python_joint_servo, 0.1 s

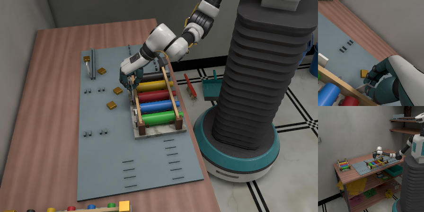R joints 23 20 85 -14 -82 52, 522 -460 935, 4 -7 -100, 54 -84 8, 0, tips 14 40 124, 24 53 125, 7 54 125, -10 43 56, -22 42 51. Torso joints 408. Base. Camera 1183 -110 1621, -64 -23 -73, -34 94 -1
arm.servo_j([0.405, 0.346, 1.475, -0.253, -1.434, 0.909])
arm.gripper.move(0.000)
arm.move_thumb(0.014, 0.040, 0.124)
arm.move_index(0.024, 0.053, 0.125)
arm.move_middle(0.007, 0.054, 0.125)
arm.move_ring(-0.010, 0.043, 0.056)
arm.move_little(-0.022, 0.042, 0.051)
torso.move(0.408)
base.move(0.000, 0.000, 0.000)

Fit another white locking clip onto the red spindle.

arm.servo_j([0.446, 0.345, 1.409, -0.230, -1.468, 0.935])
arm.move_thumb(0.016, 0.060, 0.115)
arm.move_index(0.022, 0.045, 0.121)
arm.move_middle(0.006, 0.043, 0.119)
arm.move_ring(-0.011, 0.042, 0.056)
arm.move_little(-0.021, 0.041, 0.051)
